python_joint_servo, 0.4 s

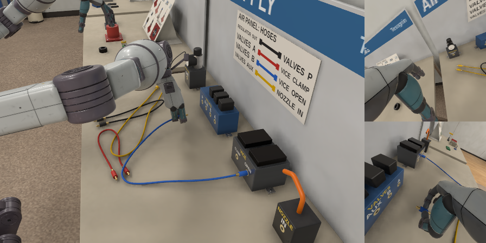R joints 138 22 -109 79 -93 101 -21, 866 -111 41, 18 13 -97, -19 -97 -17, 0, tips 28 42 133, 31 69 136, 9 56 79. L joints 125 68 -56 116 72 -101 54, 678 380 281, 1 0 -100, -97 -25 -1, 119, tips 21 14 152, 30 -130 154, 6 -130 154. Torso joints 304. Base. Camera 515 -1001 678, 31 77 -56, 92 -38 -1
right.servo_j([2.415, 0.376, -1.894, 1.377, -1.626, 1.771, -0.371])
right.gripper.move(0.000)
right.move_thumb(0.028, 0.042, 0.133)
right.move_index(0.031, 0.069, 0.136)
right.move_middle(0.009, 0.056, 0.079)
left.servo_j([2.176, 1.193, -0.970, 2.018, 1.254, -1.761, 0.935])
left.gripper.move(0.119)
left.move_thumb(0.021, 0.014, 0.152)
left.move_index(0.030, -0.130, 0.154)
left.move_middle(0.006, -0.130, 0.154)
torso.move(0.304)
base.move(0.000, 0.000, 0.000)

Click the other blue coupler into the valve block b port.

right.servo_j([2.361, 0.269, -1.885, 1.070, -1.581, 1.813, -0.456])
right.move_thumb(0.030, 0.059, 0.125)
right.move_index(0.031, 0.055, 0.127)
